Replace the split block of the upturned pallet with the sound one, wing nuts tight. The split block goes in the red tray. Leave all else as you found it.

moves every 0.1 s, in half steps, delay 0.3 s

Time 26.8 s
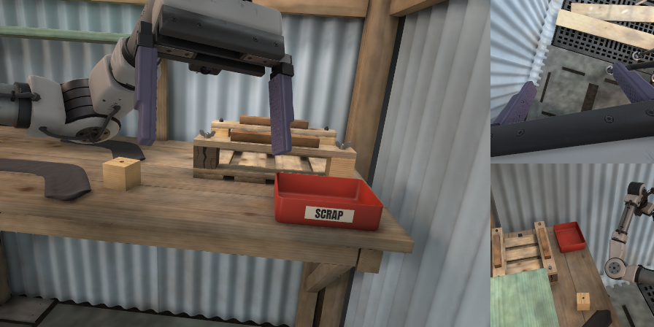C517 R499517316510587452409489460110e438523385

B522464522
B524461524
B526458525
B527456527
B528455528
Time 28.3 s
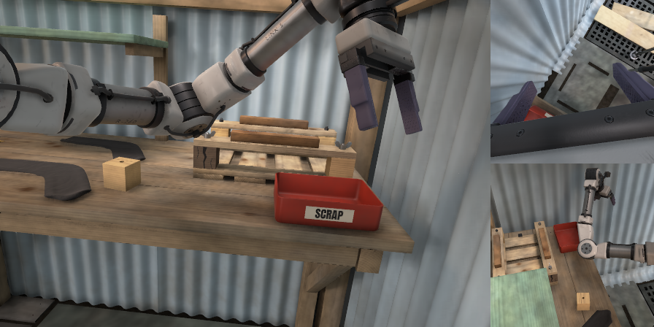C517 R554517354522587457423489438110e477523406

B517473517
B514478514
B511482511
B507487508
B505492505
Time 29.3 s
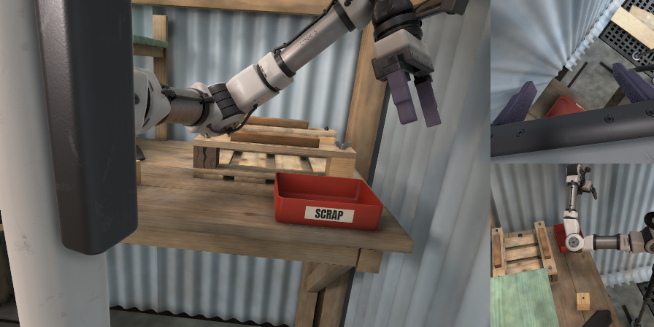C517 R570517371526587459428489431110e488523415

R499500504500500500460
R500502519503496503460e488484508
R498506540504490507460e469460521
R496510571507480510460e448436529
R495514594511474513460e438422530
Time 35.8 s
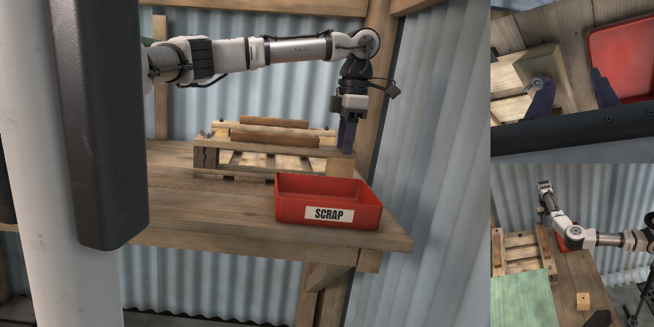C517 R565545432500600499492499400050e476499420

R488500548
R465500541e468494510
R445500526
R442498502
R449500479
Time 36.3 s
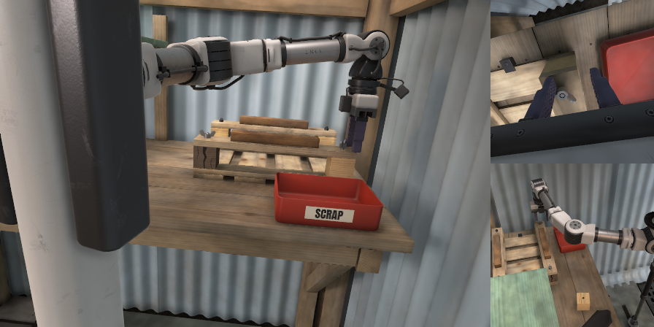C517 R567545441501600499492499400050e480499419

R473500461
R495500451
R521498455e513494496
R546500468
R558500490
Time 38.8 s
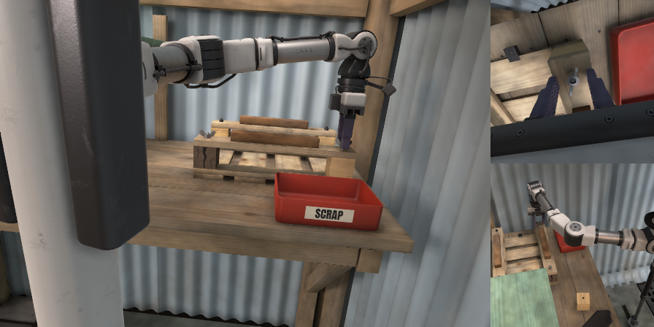C517 R565545444501600499492499400026e478499419

hold
R501500502500476500500
R501500502500432500500e498496501
R501500502500396500500
R501500502500382500500e496494501
R501496504501404502500
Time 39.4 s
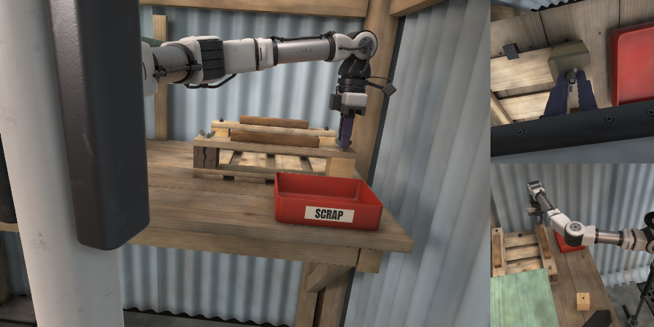C517 R565545444501600499511499401015e478499419

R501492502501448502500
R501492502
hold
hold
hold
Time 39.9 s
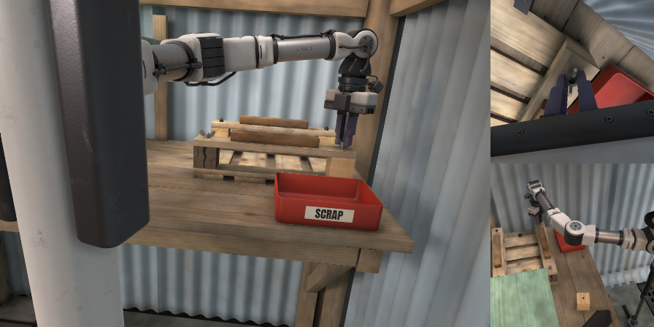C517 R565543444501600499567499426015e478498419

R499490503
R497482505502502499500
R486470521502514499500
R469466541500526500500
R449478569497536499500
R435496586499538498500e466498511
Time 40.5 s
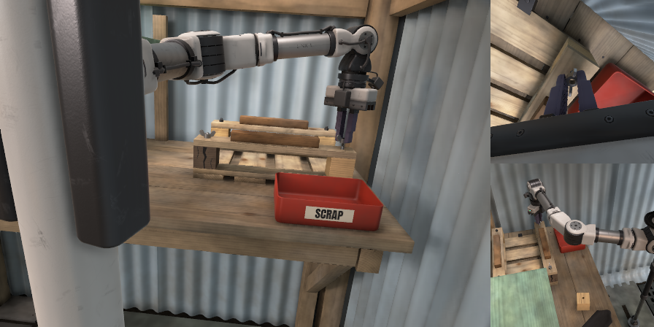C517 R564540446501600500565500424015e478497419

R426510597500540500500e465498509
R428516597500540500500e470502505
R433534591500544500500
R440560580502548499500
R458588558502548499500
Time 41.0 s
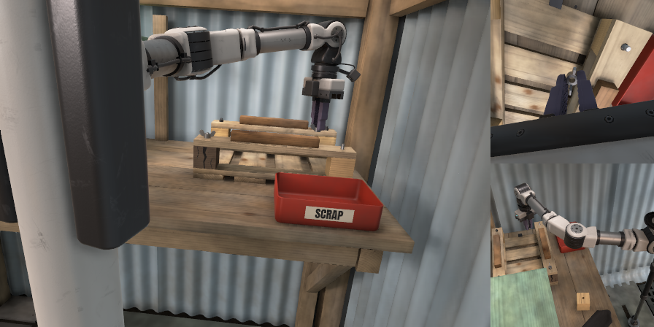C517 R548539466501600499537498407015e471496421

R475604533500546500500
R492600513500538500500e495548504
R497584505502528499500e497538503
R500558500502516499500e496526501
R500536500500508500525e497514499
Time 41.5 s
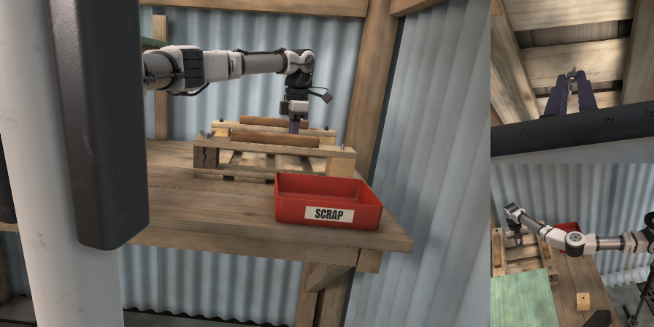C517 R538560479501600498499498400015e468507422

R500514500
R500510500
hold
hold
hold
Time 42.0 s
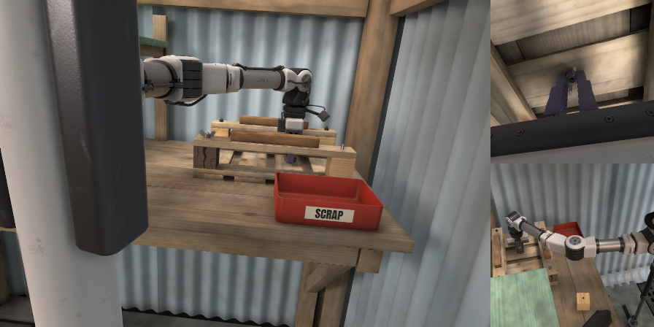C517 R538568479501600499491499400030e467510422

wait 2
R500484500
R500462500
R497430499
R491410497
R470404491
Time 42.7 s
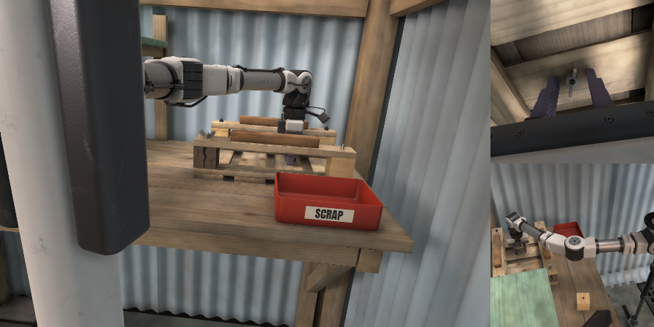C517 R538566479501600499491499400040e467509423

R448412483e437454506
R424430474
R412448468
R402464462
R399472461500500500510
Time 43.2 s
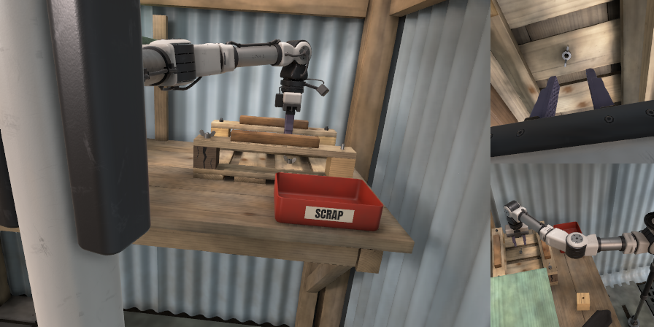C517 R531545476501600499491499400040e456498423

R398478457e388492484
R399484455e390496477
R401490452e391484468
R402496452e395476460
R406500450e399480455
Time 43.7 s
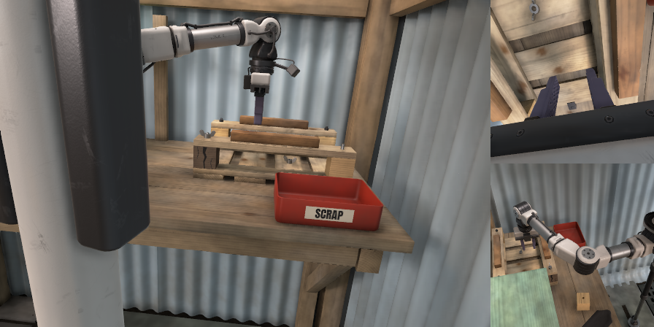C517 R507537466501600500491500400045e427496420

R411504453e410496456
R431506463e431504463
R452504476
R477502486
hold
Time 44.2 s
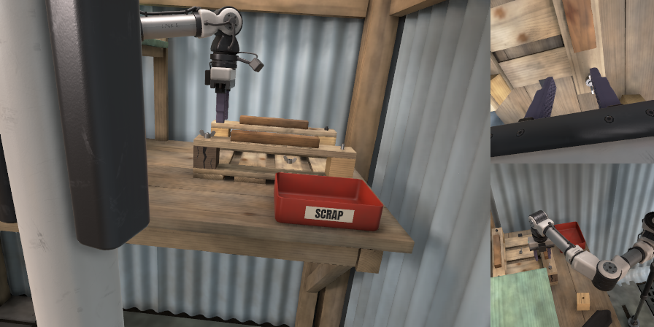C517 R484536454501600500492500400050e404494409

hold
hold
R499516496502500499500
R499532492
R500544494503500501500
R496544495
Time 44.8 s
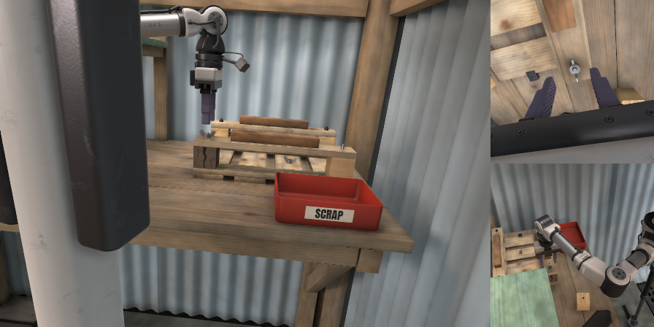C517 R479537451501600499491499400050e401494407

R474530485e474510483
R455512472e454502467
R457498459
R478498452
R511498455
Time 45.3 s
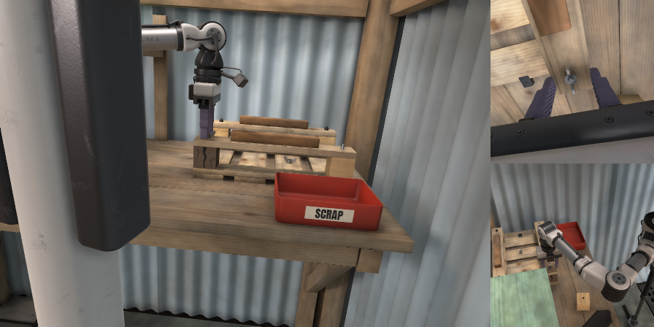C517 R476546448500600500491500400050e396498404

R533500460
R553500476
R559500495e542494533
R552500519e544494532
R533500538e535496524
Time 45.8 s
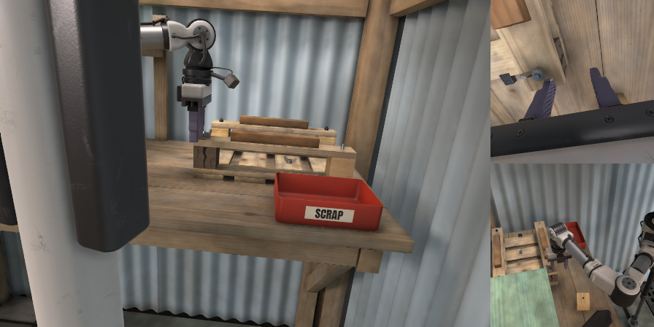C517 R476546438500600501492501400050e395498403

R505500547e516498510
R481500546
R456500533
R442500515
R443500491
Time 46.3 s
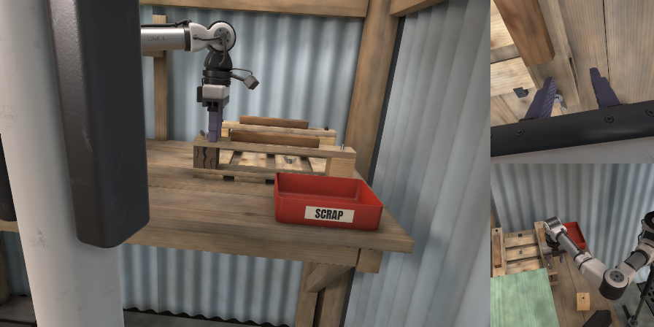C517 R484546445500600500491500400049e401497408

R455500470
R481498456e472498478
R506498452e488490489
R534500462
R551500477
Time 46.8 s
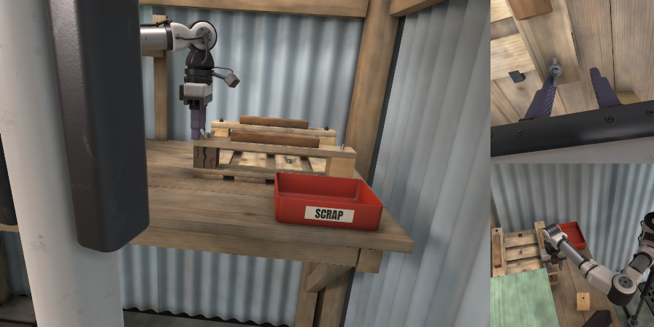C517 R472546444500600501491501400050e392499401

R559500500
R554500518
R533500538
R507500548e521494512
R476500543
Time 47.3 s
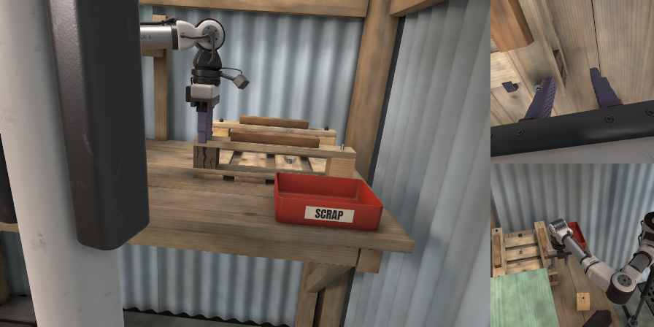C517 R482545439500600500491500400050e399498407

R455500531
R442500510
R441500492
R455500470
R480500456e469500476
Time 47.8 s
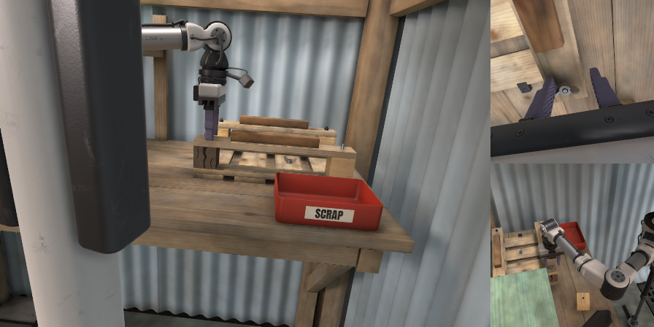C517 R480545447500600500491500400050e398498406

R511500455e491492492
R536500461
R554500478
R560498497
R551500521
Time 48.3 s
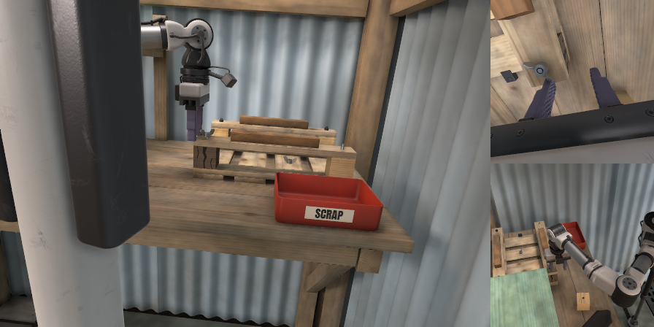C517 R474545440500600501492501400050e393498402

R531500538
R501500548e516496510
R477500545
R454500532
R443500512
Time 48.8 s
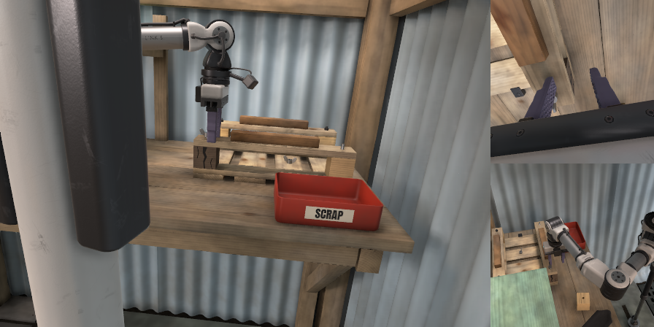C517 R485545443500600500492500400049e402497408

R444500489
R458500467e458498467
R485500454
R508498453
R536498463
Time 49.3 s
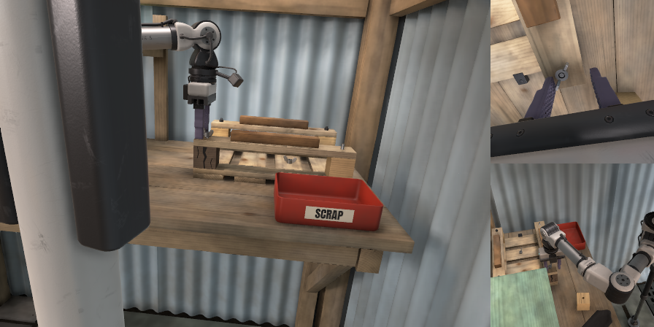C517 R474545446500600500491501400050e394498402

R554500478
R559500502
R551500521
R527500539e532494521
R505500547e516494510
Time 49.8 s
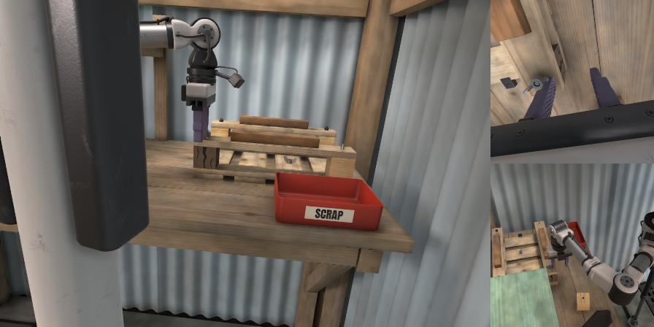C517 R480545438500600501492501400050e397498405

R476500543e492502496
R455500531e474504483
R444500508e457506472
R449500491e459504471
R489500504e492500494
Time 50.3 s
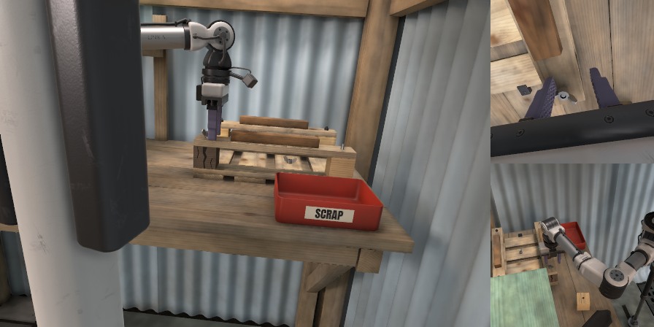C517 R482545447500600500491500400049e400497407

R526500523e527494519
R535502524
R516500512
hold
R500498500500498500460
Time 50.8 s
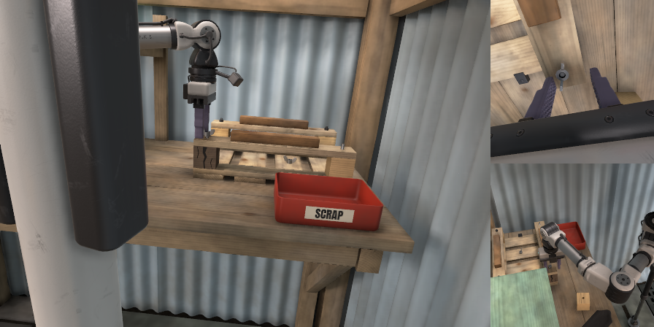C517 R478545450500600500491500400050e400497407

R500500500500500500460
R500500500500500500460
R499500498500500500460
R500500500
hold
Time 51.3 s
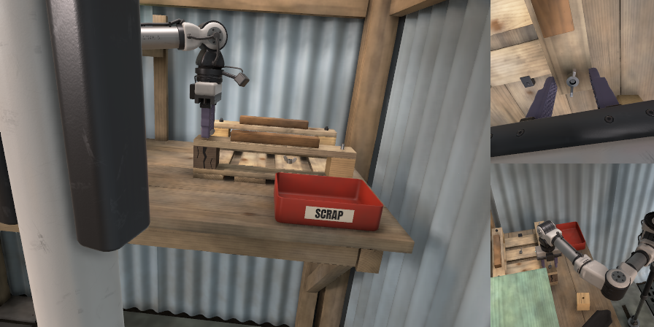C517 R479545450500600500491500400033e400497407

R500502500500492500500
R500502500500454500500
R500502500500412500500e499488498
R500500500500388500500
R500500500500390500500e499480496
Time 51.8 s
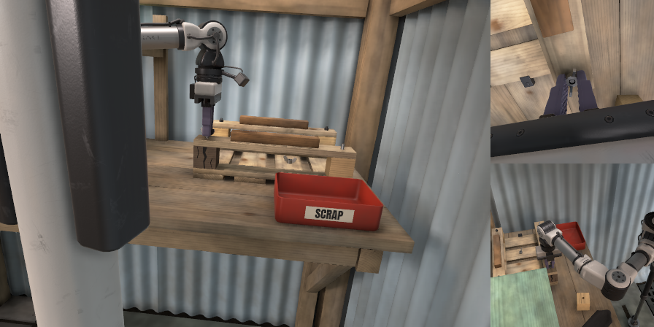C517 R479545450500600500496500400015e400497407

R500496500500426500500
R500492500
hold
hold
hold
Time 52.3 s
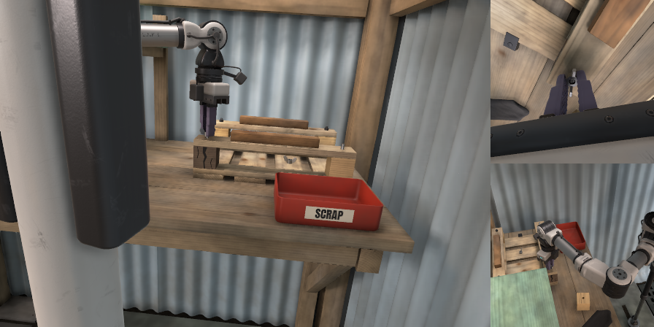C517 R479544450500600500567500426015e400493407

R500490500
R501482504500502500500
R504470518500512500500
R506466538500526500500
R511478568500536500500
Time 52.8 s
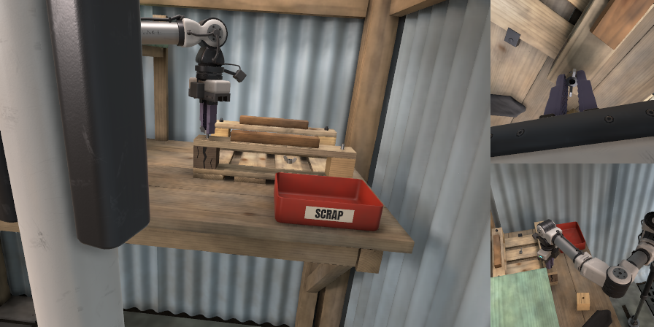C517 R479542450500600500567500426015e400493407

R516500589500540500500e555506533
R520520601500542500500e562512535
R519534599502544499500e564518534
R517556585502548499500e553532527
R513578567502550499500e543542522
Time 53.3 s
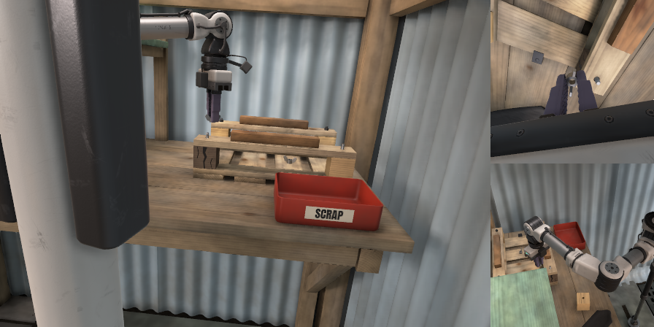C517 R482539467500600499543499410015e411493413

R510594543502548499500e526550515
R505598522502544499500e508552506
R502586506502536499500e501546504
R499568503502524499500e496536501
R500542500500512500500e500522500
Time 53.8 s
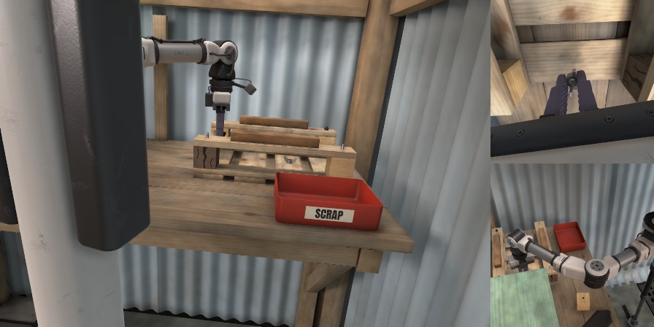C517 R485558482500600500504500400015e420503418

R500530500500504500525e500512500
Re503504501
hold
hold
R499502498
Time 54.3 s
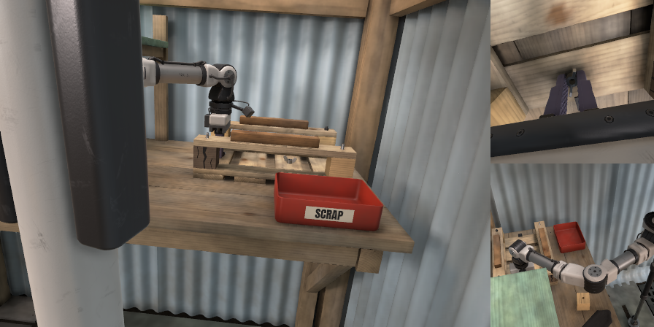C517 R485568482500600501492501400015e420508418

hold
hold
hold
R500480500
R500454500
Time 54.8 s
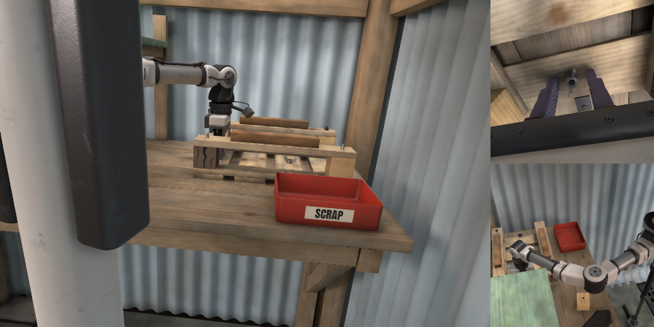C517 R485568482500600501492501400040e420509418

R503418497
R512400492500500500520e509448501
R532396475e515442501
R552406458e519448500
R571428441e527464504
R583446431e533470506
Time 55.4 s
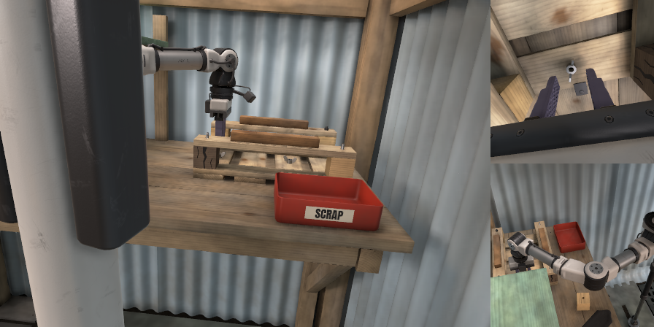C517 R486552481500600501492501400040e421499418

R586464422e533480506
R584474416e535480505
R583484412e538486507
R581494413e542490507
R565522429
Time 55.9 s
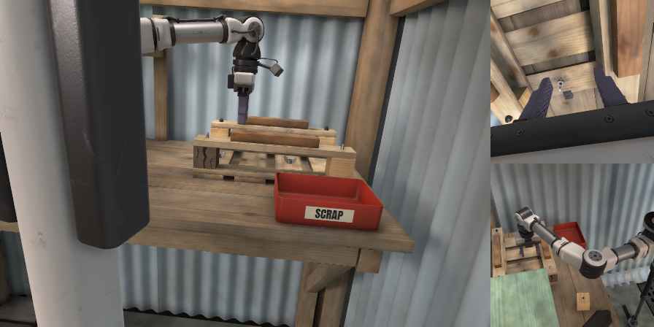C517 R505537465500600501492501400060e429492420

R544550448497500499500
R523558474
R508546491
R500526500
hold
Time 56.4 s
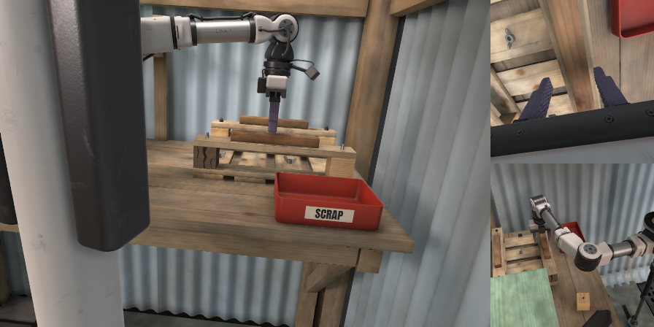C517 R522543447501600500492500400060e435494422

hold
R500500500
hold
R500498500
R500494500
R500492500500500500460
R500496500500500500460
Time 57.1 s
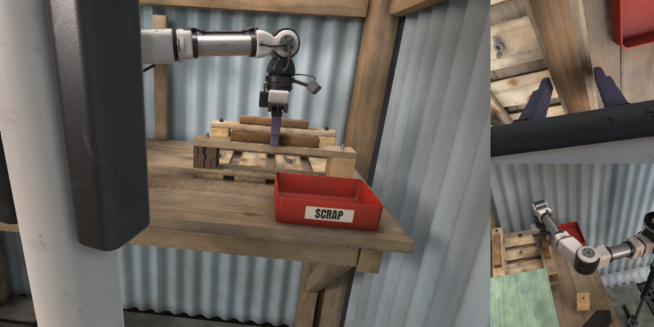C517 R522546447501600499492500400060e435497422

R500500500500500500460
hold
R500500500500500500460
R500500500500500500460
hold
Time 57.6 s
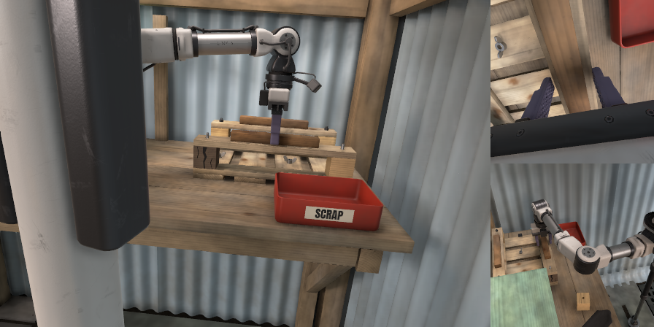C517 R522545447501600500492500400041e435496422

hold
R500492500
R500480500e501482497
R500462500
R499450498
R503450516
R505462549
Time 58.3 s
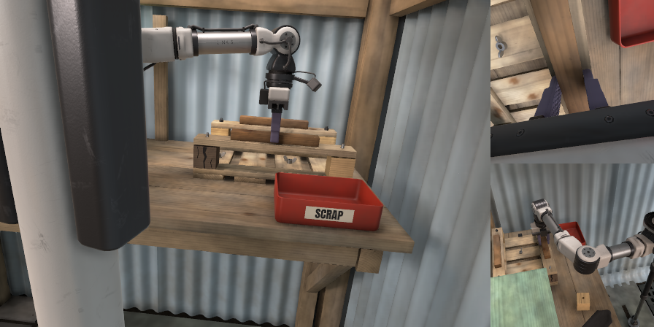C517 R522543447501600499492499400031e435494421

R508492577
R509534585e536518507
R507574567e526534508
R503604537e509548508
R501608510e500552506
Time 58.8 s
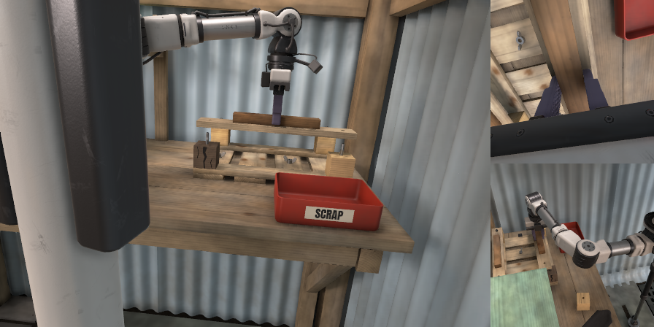C517 R523536458501600499492499400031e442493422

R500596500e492546502
R499568498
R499542498
R499522498
R500508500
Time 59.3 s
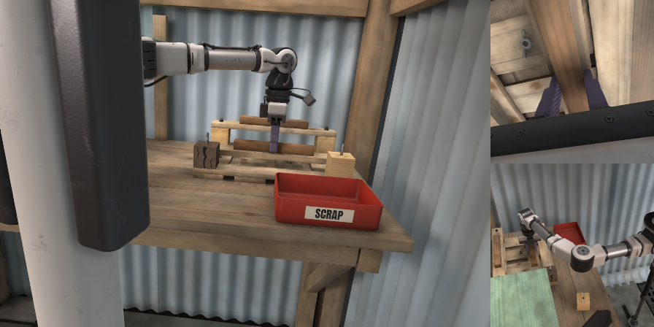C517 R523559465501600500492500400031e442504423

hold
hold
R500502500500500500528
hold
hold
hold
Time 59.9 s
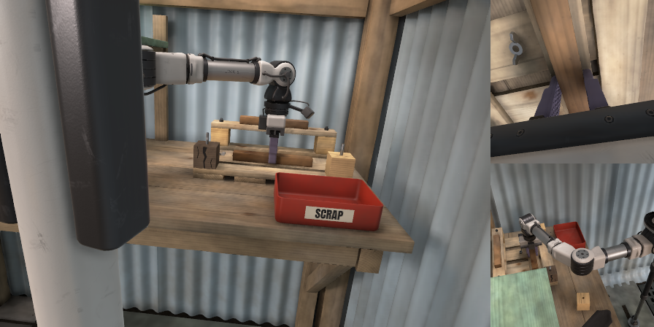C517 R523563464501600500492500400031e442505423

hold
hold
R500490500
R500472500
R498442501500502500500
